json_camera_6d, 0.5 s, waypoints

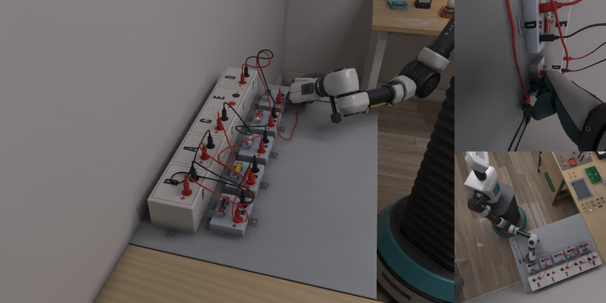R 233 -164 1385, 2 10 99, -100 0 2, 13, tips 14 27 124, 15 66 126, 6 44 74, -10 41 66, -21 39 60. Base. Camera 1576, -2 -78 -63
{"arm": {"position": [0.233, -0.164, 1.385], "rotation": [-0.001, 0.995, -0.104, -1.000, 0.001, 0.021], "gripper": 0.013, "thumb": [0.014, 0.027, 0.124], "index": [0.015, 0.066, 0.126], "middle": [0.006, 0.044, 0.074], "ring": [-0.010, 0.041, 0.066], "little": [-0.021, 0.039, 0.060]}, "base": [0.000, 0.000, 0.000]}

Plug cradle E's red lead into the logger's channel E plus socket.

{"arm": {"position": [0.232, -0.161, 1.387], "rotation": [0.001, 0.994, -0.106, -1.000, 0.004, 0.022], "gripper": 0.003, "thumb": [0.015, 0.034, 0.124], "index": [0.016, 0.057, 0.125], "middle": [0.006, 0.044, 0.073], "ring": [-0.010, 0.041, 0.065], "little": [-0.021, 0.039, 0.060]}, "base": [0.000, 0.000, 0.000]}
